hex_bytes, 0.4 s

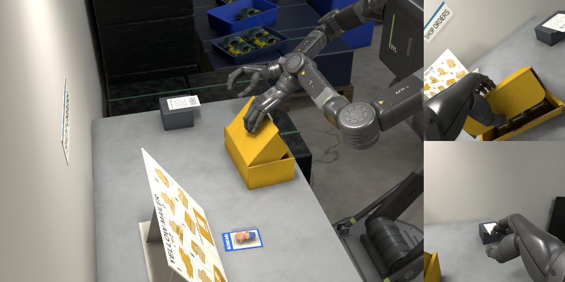R 41 947 1640, -64 65 -41, -76 -46 45, 29, tips 15 25 125, 21 69 126, 4 69 125, -13 69 121, -28 71 109. L 115 934 1397, -6 100 -1, 96 6 28, 70, tips 15 -6 125, 20 -90 126, 4 -92 126, -12 -89 122, -27 -90 109. Base. Camera 1085, -3 58 82, 100 5 0

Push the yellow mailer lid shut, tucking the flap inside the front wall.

79C95487C82D6E85F8B2080080080080080080080080080080080080080080080080D7F785396B81C86378A8027E87FF8008207FE80081180080081180080281A7FE800800800
